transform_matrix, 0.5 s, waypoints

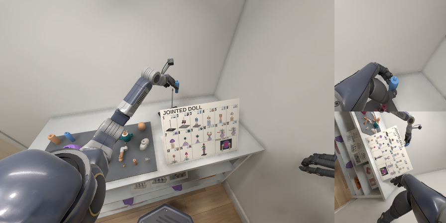R 358 -363 253, 30 -17 -94, 51 86 0, 96, tips 15 -12 123, 21 106 124, 4 106 125, -13 107 122, -28 104 102. L 713 203 249, 39 -59 -71, -83 -56 0, 19, tips 15 -28 124, 24 -63 125, 7 -61 125, -10 -43 56, -22 -42 51. Base. Camera 111 29 608, 69 27 -68, 36 -93 0
right matrix: -0.810 0.505 0.296 0.358 0.476 0.863 -0.169 -0.363 -0.341 0.004 -0.940 0.253; gripper: 0.096; thumb: 0.015 -0.012 0.123; index: 0.021 0.106 0.124; middle: 0.004 0.106 0.125; ring: -0.013 0.107 0.122; little: -0.028 0.104 0.102
left matrix: 0.394 -0.831 0.393 0.713 -0.586 -0.556 -0.589 0.203 0.708 0.002 -0.706 0.249; gripper: 0.019; thumb: 0.015 -0.028 0.124; index: 0.024 -0.063 0.125; middle: 0.007 -0.061 0.125; ring: -0.010 -0.043 0.056; little: -0.022 -0.042 0.051
base: 0.000 0.000 0.000

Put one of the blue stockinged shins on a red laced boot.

left matrix: 0.400 -0.826 0.397 0.710 -0.583 -0.563 -0.586 0.206 0.708 0.003 -0.707 0.166; gripper: 0.004; thumb: 0.017 -0.045 0.119; index: 0.022 -0.053 0.123; middle: 0.006 -0.054 0.122; ring: -0.011 -0.044 0.056; little: -0.021 -0.042 0.051
